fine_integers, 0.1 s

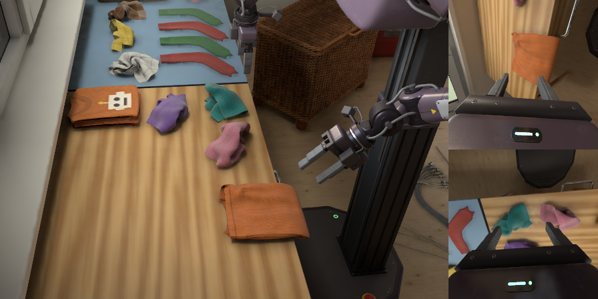R 319 -219 961, 0 0 -100, 0 100 0, 96. L 220 219 907, 71 0 -71, -71 0 -71, 62. Base. Camera 567 1057 1717, -12 -75 -65, -99 13 3
31859,-21850,96103,-45,31409,-76,9553,21986,21852,90704,-17552,17598,-7258,6244,0,0,0

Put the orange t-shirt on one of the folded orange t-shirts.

31887,-21817,96111,-47,31417,-91,9553,21576,21850,89713,-17266,17320,-7561,6244,13,12,-1
